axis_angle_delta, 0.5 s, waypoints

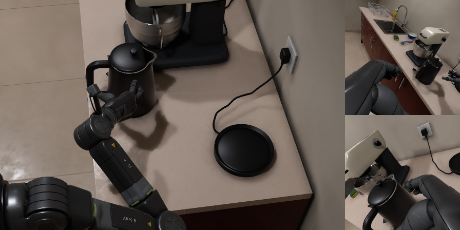R 431 -402 222, 90 16 -41, 15 -99 -7, 96, tips 15 -12 123, 21 106 124, 4 106 125, -13 107 122, -28 104 102. L 388 24 384, -21 -77 -60, -97 24 2, 96, tips 15 12 123, 21 -106 124, 4 -106 125, -13 -107 122, -28 -104 102. Camera -610 -364 1445, 60 -12 -79, -15 -99 3

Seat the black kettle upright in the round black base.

right position: 6.4 9.2 -8.5; rotation: -0.04 -0.94 0.35 25.7; thumb: 0.0 0.0 0.0; index: 0.0 0.0 0.0
left position: 0.0 0.1 0.0; rotation: -0.90 -0.41 -0.16 0.1
